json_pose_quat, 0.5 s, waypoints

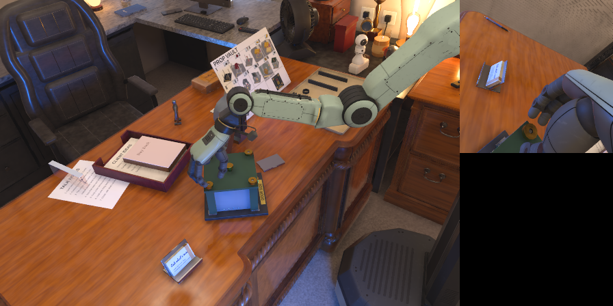R 696 364 177, 0 -1 -100, 65 76 0, 38, tips 20 28 148, 31 85 149, 9 85 150, -13 48 79. Base. Camera 243 1076 983, 36 -67 -65, -91 -41 -8
{"arm": {"position": [0.696, 0.364, 0.177], "rotation": [0.002, 0.350, 0.937, -0.003], "gripper": 0.038, "thumb": [0.020, 0.028, 0.148], "index": [0.031, 0.085, 0.149], "middle": [0.009, 0.085, 0.150], "ring": [-0.013, 0.048, 0.079]}, "base": [0.000, 0.000, 0.000]}

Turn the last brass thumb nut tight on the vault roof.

{"arm": {"position": [0.707, 0.370, 0.152], "rotation": [0.000, 0.307, 0.952, 0.002]}}
